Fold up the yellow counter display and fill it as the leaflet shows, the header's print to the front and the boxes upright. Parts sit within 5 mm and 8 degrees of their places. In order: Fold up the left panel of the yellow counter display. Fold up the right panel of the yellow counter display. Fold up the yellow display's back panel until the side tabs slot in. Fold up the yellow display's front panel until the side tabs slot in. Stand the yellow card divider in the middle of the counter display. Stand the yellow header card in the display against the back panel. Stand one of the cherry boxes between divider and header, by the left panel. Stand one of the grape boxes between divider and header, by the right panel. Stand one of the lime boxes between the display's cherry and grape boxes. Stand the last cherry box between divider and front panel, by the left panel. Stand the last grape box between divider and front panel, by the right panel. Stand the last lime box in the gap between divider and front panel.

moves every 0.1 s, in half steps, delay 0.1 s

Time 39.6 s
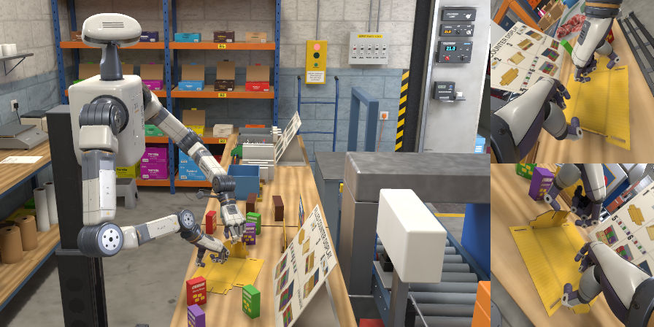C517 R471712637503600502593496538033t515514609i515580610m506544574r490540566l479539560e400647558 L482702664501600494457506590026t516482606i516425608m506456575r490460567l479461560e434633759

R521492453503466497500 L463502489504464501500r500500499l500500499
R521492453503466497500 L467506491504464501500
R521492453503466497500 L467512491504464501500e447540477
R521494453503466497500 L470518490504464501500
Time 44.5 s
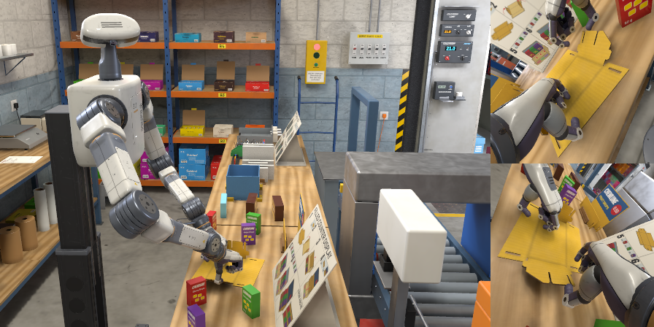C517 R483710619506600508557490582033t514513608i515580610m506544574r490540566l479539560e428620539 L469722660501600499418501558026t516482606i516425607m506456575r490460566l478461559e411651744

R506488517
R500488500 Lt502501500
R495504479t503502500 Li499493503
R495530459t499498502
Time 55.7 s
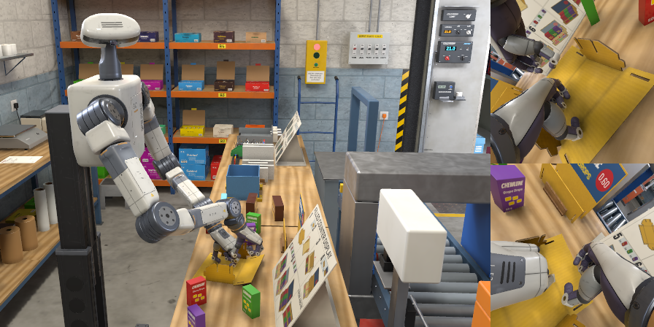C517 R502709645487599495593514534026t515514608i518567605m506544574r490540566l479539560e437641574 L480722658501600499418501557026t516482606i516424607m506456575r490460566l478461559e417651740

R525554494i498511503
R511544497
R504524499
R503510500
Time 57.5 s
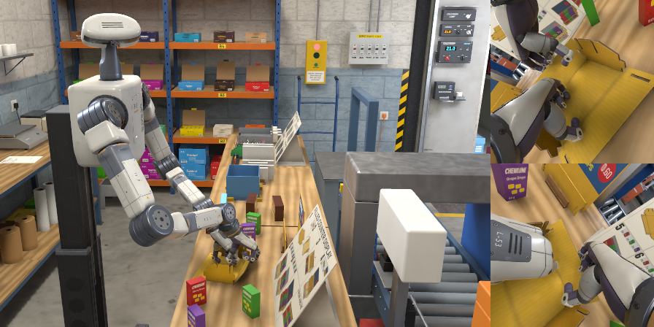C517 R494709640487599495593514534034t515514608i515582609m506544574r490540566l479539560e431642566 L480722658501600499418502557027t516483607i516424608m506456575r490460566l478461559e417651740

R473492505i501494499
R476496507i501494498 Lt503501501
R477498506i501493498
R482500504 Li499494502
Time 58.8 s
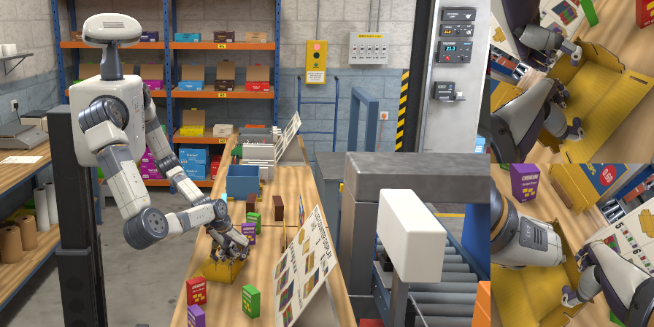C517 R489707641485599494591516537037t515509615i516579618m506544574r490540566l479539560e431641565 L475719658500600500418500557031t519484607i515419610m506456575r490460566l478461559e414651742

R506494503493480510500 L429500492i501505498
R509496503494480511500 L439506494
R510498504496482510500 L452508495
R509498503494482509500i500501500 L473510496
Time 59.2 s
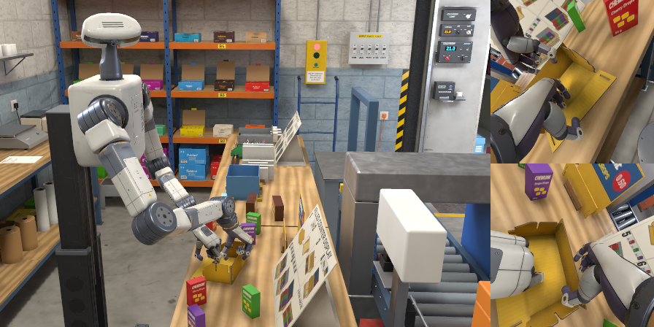C517 R490706642479597487584525549039t515509615i515583616m506544574r490540566l479539560e437638567 L461719656500600500418500557027t517482607i516424608m506456575r490460566l478461559e404652743

R507496501493482510500 L490514499
R509496503494482511500 L500516500
R507496504496482510500 L501516501
R500500503 L501514501
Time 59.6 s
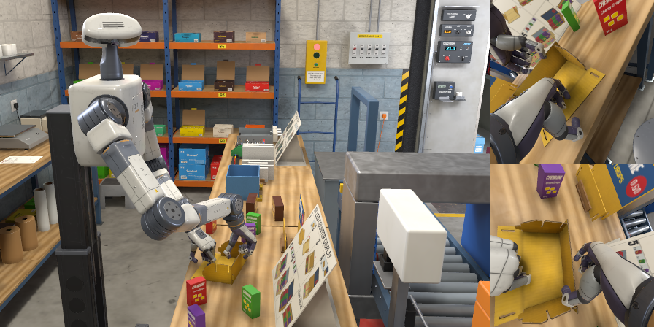C517 R491705642474594480574533559039t515509615i515584616m506544574r490540566l479539560e442635570 L459722656500600500418500557027t517482607i516424607m506456575r490460566l478461559e403653742

R494502503499496501500 L499516501
R489498503
R486486503 Li499498503
R479474505 Li499497503
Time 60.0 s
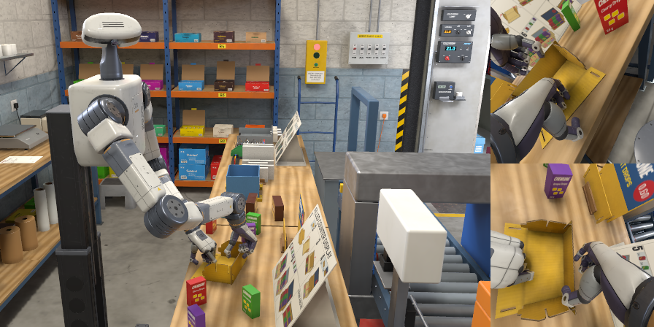C517 R490704643474594478571534561039t515509615i515584616m506544574r490540566l479539560e442635569 L459723656501600499418502557026t517482606i517426605m506456575r490460566l478461559e403653742

R473462507
R462456510 Li499496504
R455456512e498494484
R451464513 Li499495504
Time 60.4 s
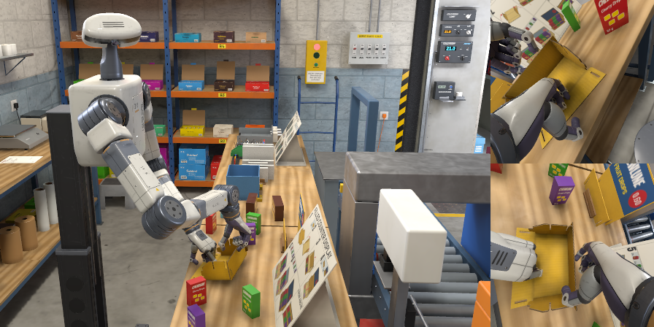C517 R483696644474594478572534561040t515509615i514586616m506544574r490540566l479539560e441634566 L460722656501600499418502557026t517482606i517426606m506456575r490460566l478461559e403653742

R451472513i502497500 Li499495505
R451480513 Li499494505
R455488512i502496500
R466494509 Li499493505
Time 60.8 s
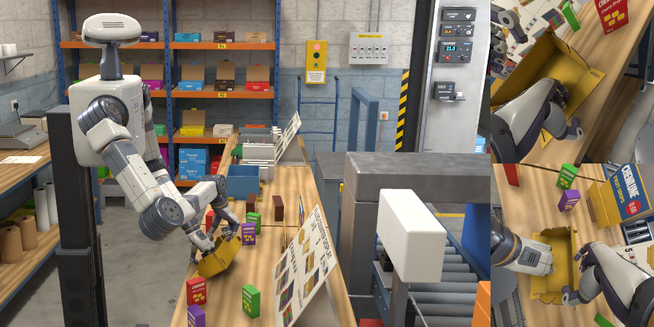C517 R473689647475594478572533561040t515509615i514585616m506544574r490540566l479539560e439635565 L459722656501600499418502557026t517482606i517426606m506456575r490460566l478461559e403653742

R476500505
R494504500i502497500 Li499492504
R514508494
R537516488
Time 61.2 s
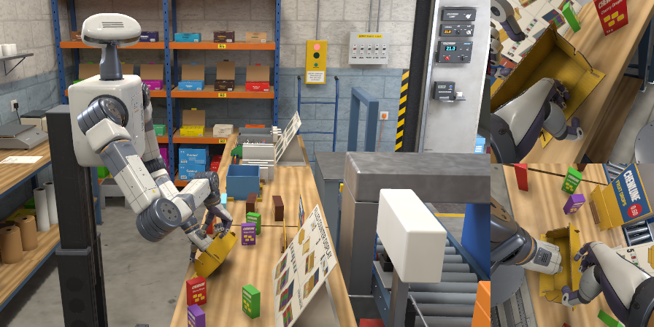C517 R470688648474594478572534561039t515509615i515584615m506544574r490540566l479539560e439636565 L459722656502600498418502557026t517482606i516425607m506456575r490460566l478461559e402653742

R551522485i501497500
R555526484 Li499492504
R552528484
R542522488i500499501 Li498491504
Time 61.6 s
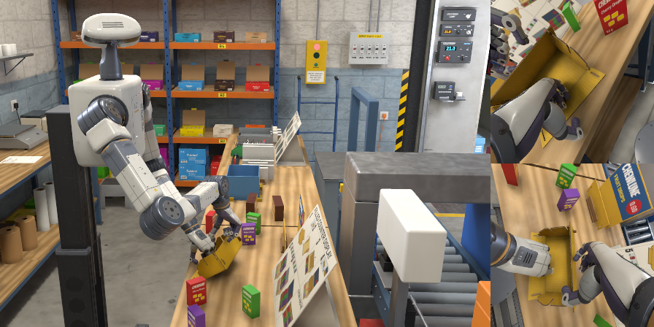C517 R480693645474594478572534561038t515509615i516582615m506544574r490540566l479539560e441634566 L459722656502600498418502557027t517482606i516425607m506456575r490460566l478461559e402653742

R531514491i499500501
R520510494i499502500 L500510503503500503500
R513508496 L501504501500500500500
R513512496 L501502501496500493500i498491504e493498507
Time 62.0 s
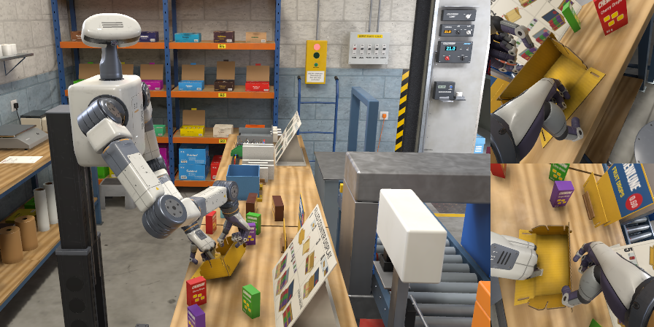C517 R485695644474594478571535561039t515509615i516582616m506544574r490540566l479539560e442634567 L459722656502600498418502557027t517482606i516424608m506456575r490460566l478461559e402653743

R517516494 L501500501491500486500
R518522496 L500498503490500485500i499496502
R517524497 L499496501490500485500i500500501
R510518498 L499498501494500489500i501503499
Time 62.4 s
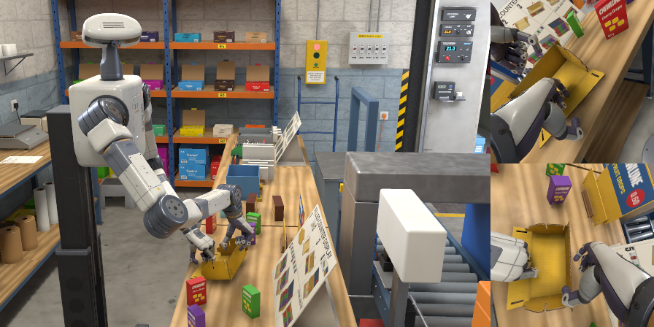C517 R489699643474594478571535561039t515509615i515583616m506544574r490540566l479539560e443635568 L460721656512599492419514557031t517482606i515416611m506456575r490460566l478461559e396653745

R504508499 L500500500497500494500i501506497
Li501506496
L500500500i501505497
hold
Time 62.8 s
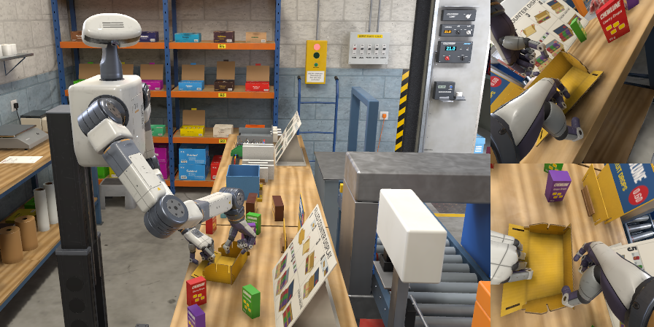C517 R490701643474594478571534561039t515509615i515583616m506544574r490540566l479539560e443635569 L460721656516598489420519556028t517482606i516422608m506456575r490460566l478461559e395653744

Li500501500
hold
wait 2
R497500500 L497500500
R496500501
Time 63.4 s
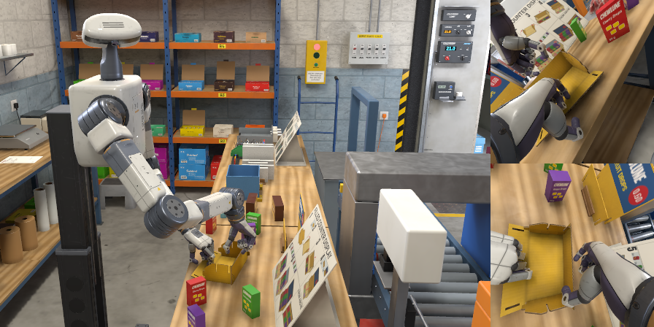C517 R489701643474594478572534561039t515509615i515583616m506544574r490540566l479539560e442635568 L459721656515598490420519556027t517482606i516424608m506456575r490460566l478461559e395653744

hold
hold
hold
R501510499500502500500 L506502500
R503522497 L510502498500502503500
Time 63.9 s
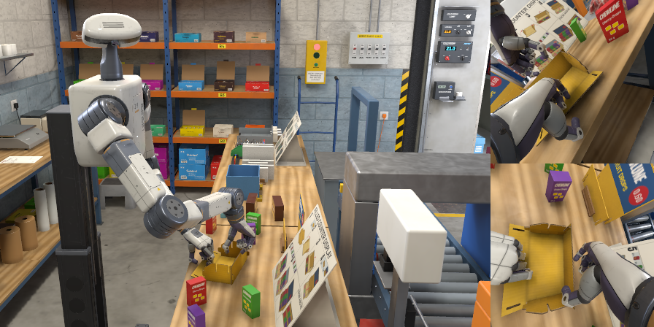C517 R489701643474594478572534561039t515509615i515583616m506544574r490540566l479539560e442635569 L459721656515598490420519556027t517482606i516424608m506456575r490460566l478461559e395653744

R501522499500502500500 L518502496
R500516500 L524502495501500501500
R499508501 L523496494503500503500
R497502500 L514490494504500507500
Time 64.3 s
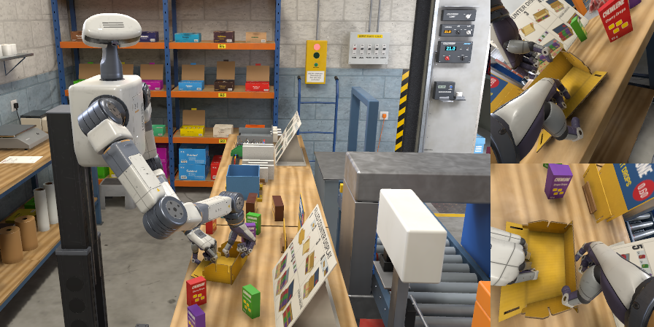C517 R489705643473594478572535560039t515509615i515583616m506544574r490540566l479539560e441636570 L463721655514599490420517557027t517482606i516424608m506456575r490460566l478461559e400653743

R497500500 L514486494
R497500500 L517486494
R496500501 L520486494
R496502501 L523488494
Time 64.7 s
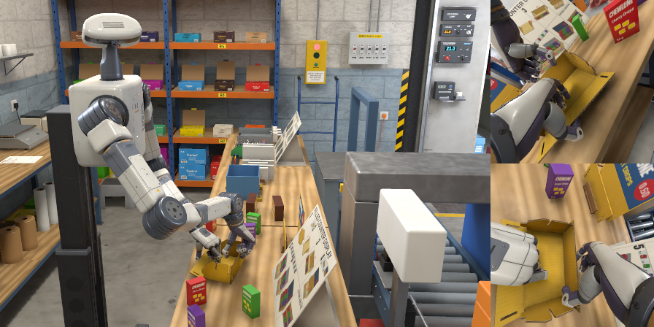C517 R489705643474594478572534560039t515509615i515584616m506544574r490540566l479539560e441636569 L466718654511599492419514557027t517483607i516424608m506456575r490460566l478461559e404653743

L523488494t499499500
R493502502 L523488494
L525490494t498498499
R492504503i502496501 L528494494
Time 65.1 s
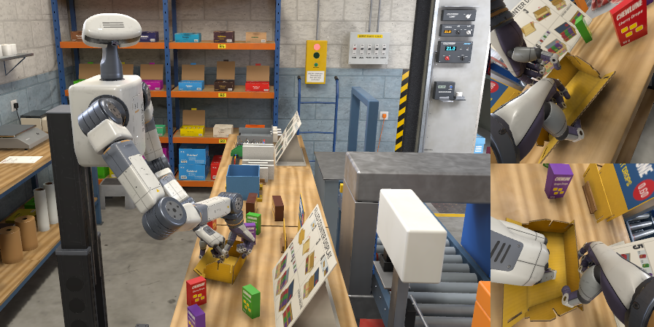C517 R489705643474594478573534559041t515509615i514588615m506544574r490540566l479539560e441636569 L470716653511599492419514557029t518484608i516424608m506456575r490460566l478461559e407652742

R489506503i502494501 L528496494t497497498
Ri503492501 L525494494t496496498
Ri503491501 L521494495
R489508503i503490500 L517496497t496495498
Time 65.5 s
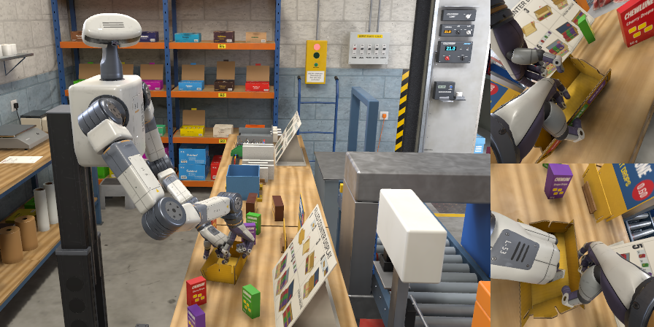C517 R489705643474594478573533559041t515509615i513588616m506544574r490540566l479539560e441636569 L474716652511599492419514557029t518484607i516424608m506456575r490460566l478461559e410652741

L513496498
Ri504491500 Lt496495497
L510496498
Ri504491500
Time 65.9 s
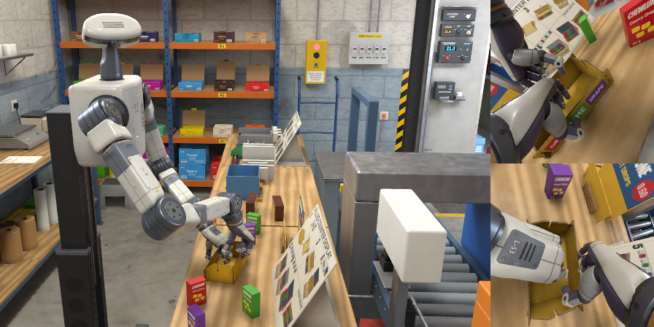C517 R489705643475594479574533559040t515509615i514585616m506544574r490540566l479539560e441637569 L475716652511599492419513557028t517483607i516424608m506456575r490460566l478461559e411652740

Lt495495496
R494508500 L506496500t496494496
R499508499i504491500e507494501 L501496501
R503506500 L499496501t496495496e503498506
R507504498 L496496501e503498506
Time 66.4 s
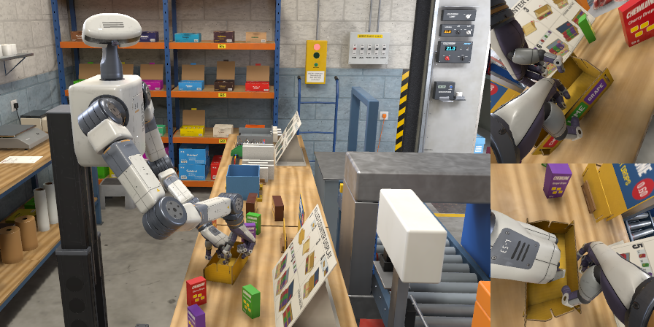C517 R490705642474594478573534559038t515509615i516581616m506544574r490540566l479539560e442636569 L474717652511599492419514557025t515480606i516424608m506456575r490460566l478461559e410652741

R507502498 L497494500t497498497
R506496500i501497500 L499490501t499499498
R503480500i500499500 L499478501t500501499
R500464500i500501500 L499464501t500502500
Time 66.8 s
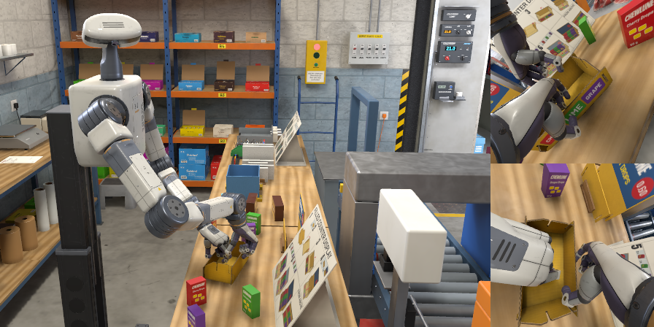C517 R491704642474594478573534560037t515509615i517578616m506544574r490540566l479539560e443635569 L473714652511599492419514557023t514478604i516424608m506456575r490460566l478461559e410652742

R501456499i499502500 L499454501t501503500
R503454500i498504500 L497454500t502504501
R503470500i498505500 L497472500t502503502
L500492500
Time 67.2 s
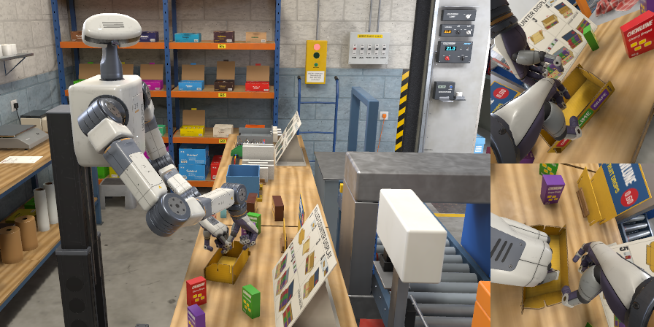C517 R492695642474594478572534560038t515509615i516582616m506544574r490540566l479539560e444633567 L473705652511599492419514557026t515481606i516424608m506456575r490460566l478461559e411651744

R500500500
hold
R497496497501500499500 L500500500t501495500i500505500
R486484483507494493500
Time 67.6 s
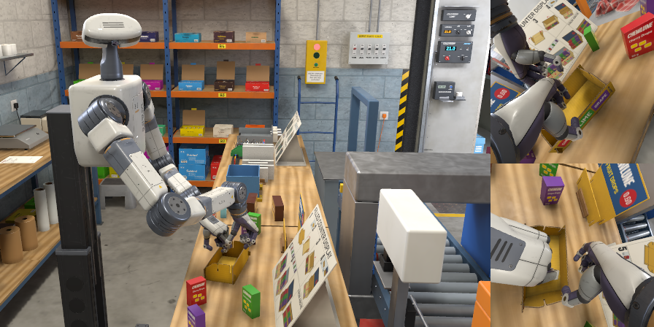C517 R492695642474594478572534560039t515509615i515584616m506544574r490540566l479539560e444632567 L473705652511599492419514557025t516481607i516425608m506456575r490460566l478461559e411651744

R470474462515488487500 L501496501500498500500i501505500
R450480434520484483500 L513482510500492500500i501505500
R434492416521482481500 L529470519500486500500
R427498409522482480500 L553474535501480499500i500503500
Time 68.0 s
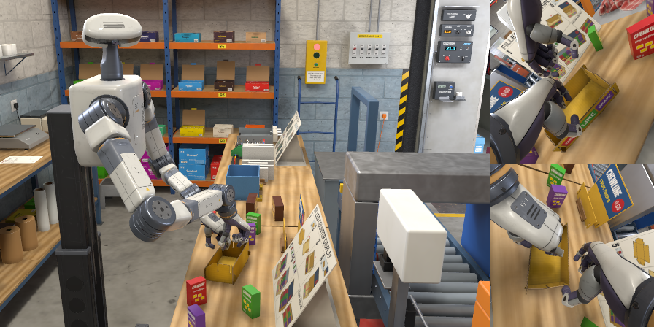C517 R482691630487599489568517571039t515509615i515584616m506544574r490540566l479539560e430628547 L476702655511599492416514553017t517477607i517432608m506456575r490460566l478461559e411651745

R430500412522482480500 L573484551501478499500t501497500e524490510
R435500417520484483500 L584490560500476500500e528488511
R444500429518486487500 L586490561500476500500t500498499i500504499m500500499e528488508
R455500445515488487500 L581492560500476500500t500498500i500501500
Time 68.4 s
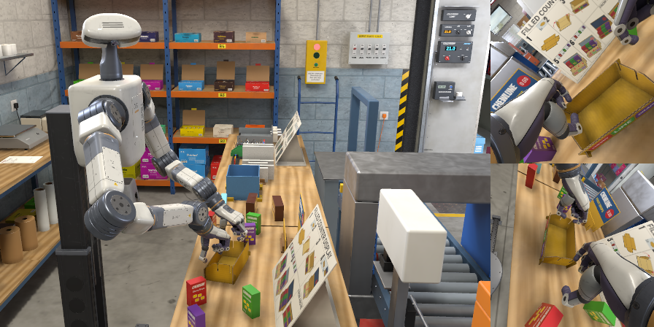C517 R469691613501600503560497580039t515509615i515584616m506544574r490540566l479539560e412614528 L493699666513599495408514538014t517474606i517433608m506456574r490460566l478461559e417648747

R465502455513490490500 L586490561499476499500t500497499i501503499
R480502475 L581490557500476500500t500499500i500499500m500500501
L583490558501476499500m500500501
L583492558501476499500
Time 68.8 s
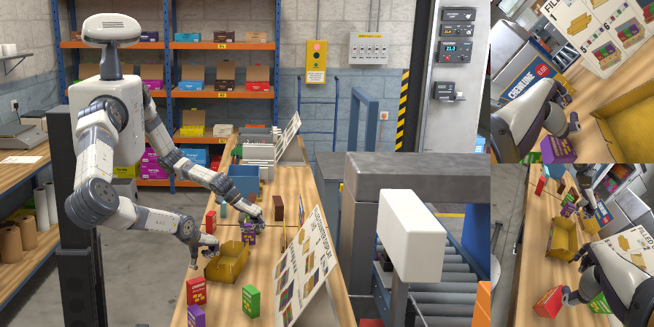C517 R464691607506599509556490582039t515509615i515584616m506544574r490540566l479539560e407607523 L511697680514599497403514520012t517472606i518434607m506456574r490460566l478461559e423646746

R501500501500500500500 L583490558500476500500
L581488557500476500500e542486491
L577492553501478499500e541484490
L571500547501480499500
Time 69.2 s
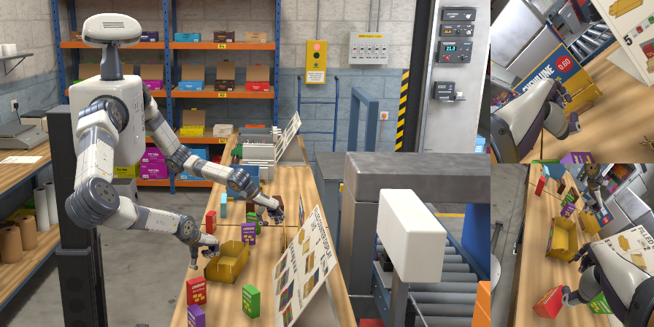C517 R464691607506599509556490582039t515509615i515584616m506544574r490540566l479539560e407607523 L529695692514599499401514503012t517472606i518434607m506456574r490460566l478461559e431644744

L558508537501484499500
L543520522
L527528510
L513522501499498499500
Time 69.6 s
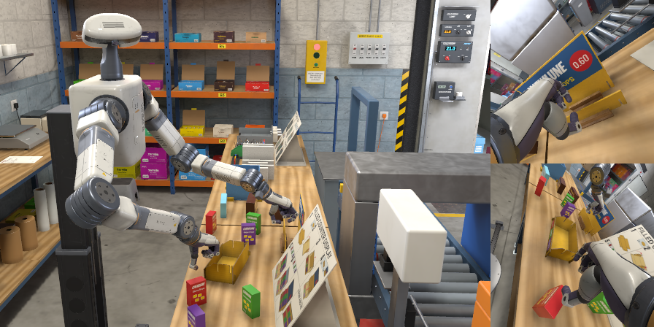C517 R464691607506599509556490582039t515509615i515584616m506544574r490540566l479539560e407607523 L539699698515599501401515496012t517472606i518434607m506456574r490460566l478461559e437642739

L503510500
L500504500500500500500
hold
hold
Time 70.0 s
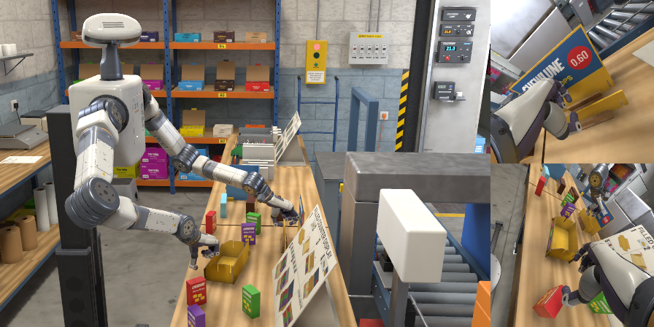C517 R464691607506599509556490582039t515509615i515584616m506544574r490540566l479539560e407607523 L539700698515599500401515496012t517472606i518434607m506456574r490460566l478461559e437642738

hold
L499510499t500495500i500504500
L499522499
L499526499i500504500
L500522500i500505500
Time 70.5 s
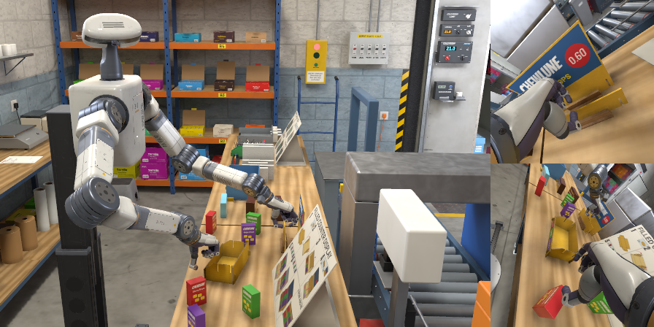C517 R464691607506599509556490582039t515509615i515584616m506544574r490540566l479539560e407607523 L539703697515599500401515496007t517469606i518437607m506456574r490460566l478461559e437643737

L499520501t500499500
L499518501t500503500i500505500
L500510500t500504500i500505500
Li500505500
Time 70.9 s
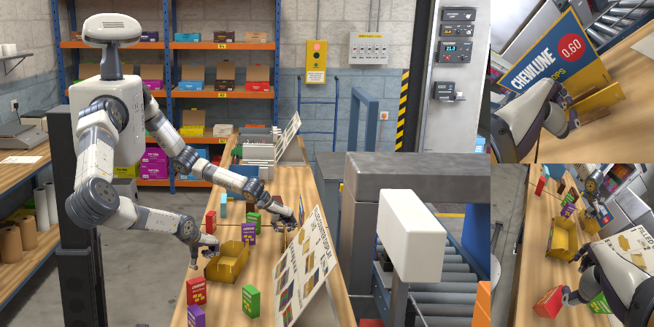C517 R464691607506599509556490582039t515509615i515584616m506544574r490540566l479539560e407607523 L539707698515599500401515495005t517469606i518441608m506456574r490460566l478461559e437644736

Li500505500
Li500505500
Lt500497500i500502499
Lt501490497i502508495m500500498r500500498l501500499
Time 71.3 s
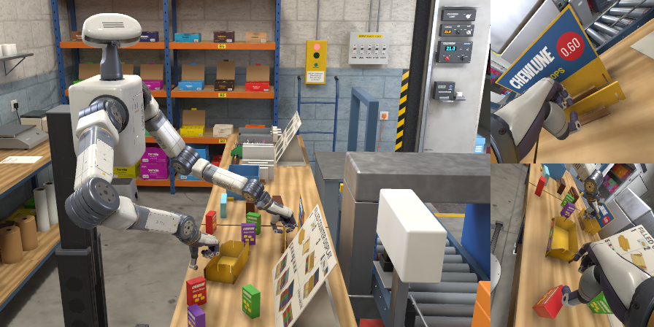C517 R464691607506599509556490582039t515509615i515584616m506544574r490540566l479539560e407607523 L539707698515599500401515495004t517471606i519447608m506457574r490460566l478461559e437644736

Lt500495500i500502499m500499500r500500501l501500500
Lt500496501i500501501m500500501r500500501
Lt501497499i500503499m500500501r500500501
Lt502488493i503511492m500500497r500500497l500500498
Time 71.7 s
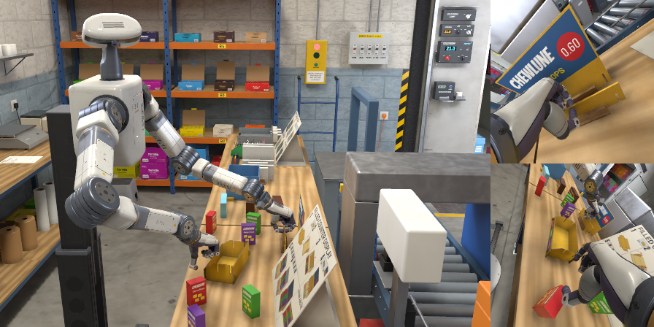C517 R464691607506599509556490582039t515509615i515584616m506544574r490540566l479539560e407607523 L539707697515599500401515496000t517465606i519449607m506456574r490460566l479461559e437644736

Lt503482488i504517486m500500497
Lt502481488i504517486m500500497r500500497l501500497
Lt503479487i505519485m500500497r500500497l501500497
Lm500500497r500500497
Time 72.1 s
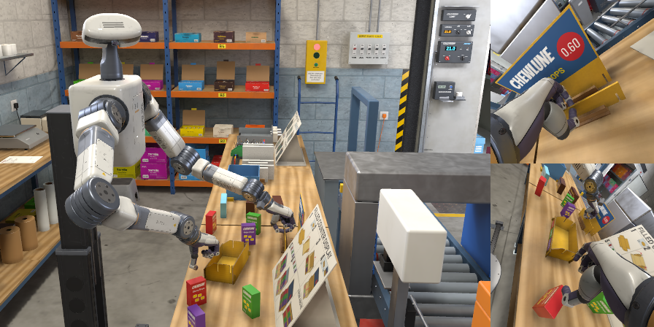C517 R464691607506599509556490582039t515509615i515584616m506544574r490540566l479539560e407607523 L539707698515599500401515496000t518464606i520450607m506456571r490460563l479461557e437644736

Lm500500497r500500497l500500498
Lt503479486i505519484m500500497r500500497l500500498
hold
L500498500m500500497r500499497l500499498
L500474500
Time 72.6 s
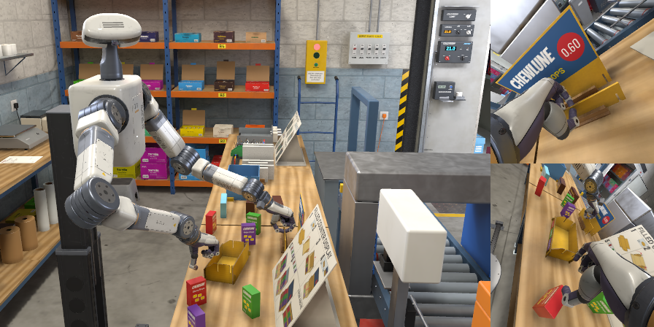C517 R464691607506599509556490582039t515509615i515584616m506544574r490540566l479539560e407607523 L539707698515599500401515495000t518464606i519450607m506456567r491460559l479461553e437644736

L496448496m500500497
L474438478500504500500e490496527
L447442457500506503500m500499498r499499499l500499499
L430448443500508503500
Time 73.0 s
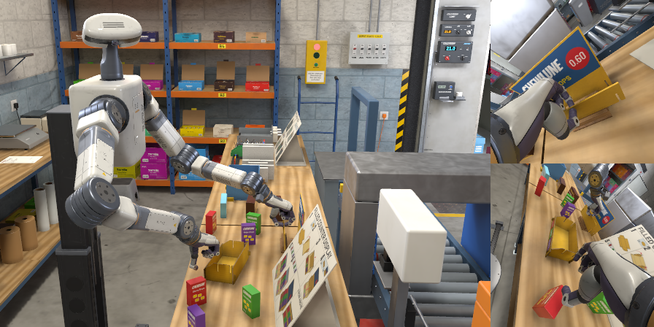C517 R464691607506599509556490582039t515509615i515584616m506544574r490540566l479539560e407607523 L535697694515599500401515497000t518464606i519450608m507456564r491459557l479460552e434643741

L424454440501510501500
L424456437501510501500i505519483r500498499l500499499
L423460436500508503500
L421468435499508501500e477514492
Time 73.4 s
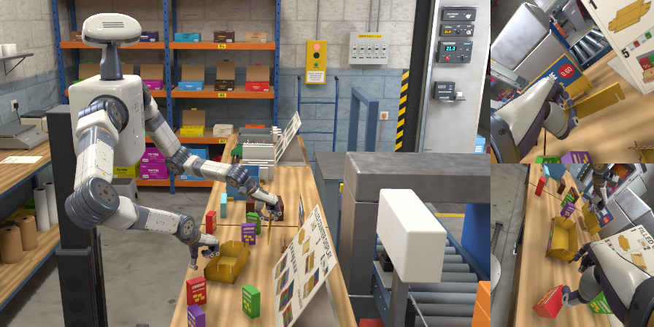C517 R464691607506599509556490582039t515509615i515584616m506544574r490540566l479539560e407607523 L519687681514599500401514504000t518464606i519450608m507455563r490458556l478458551e428647741

L420478433499510501500
L417490433500510503500
L416500432500508503500
L420506433501508501500
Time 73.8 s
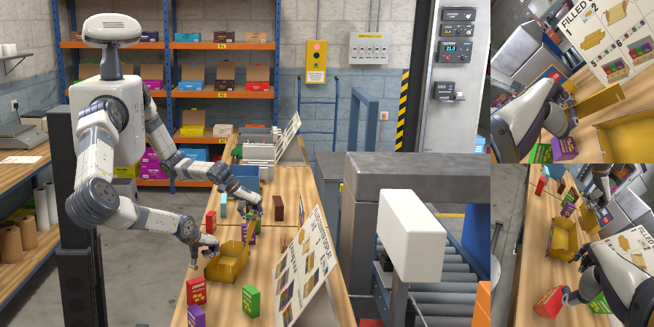C517 R464691607506599509556490582039t515509615i515584616m506544574r490540566l479539560e407607523 L501683667513599499401513510000t518464606i519450608m507455563r490457556l478458550e422651737

L424508437501508501500
L433510446500508503500e478512476
L446512455499506501500e483510483
L464518471500504500500
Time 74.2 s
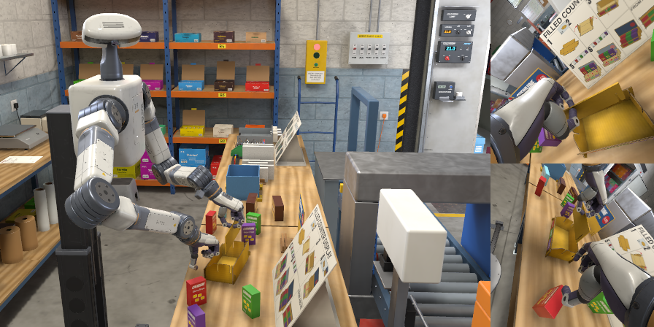C517 R464691607506599509556490582039t515509615i515584616m506544574r490540566l479539560e407607523 L486684654512599498402512516000t518464606i519450608m507455563r490457556l478458550e416654731

L480526483
L493520493
L499510499
L500502500
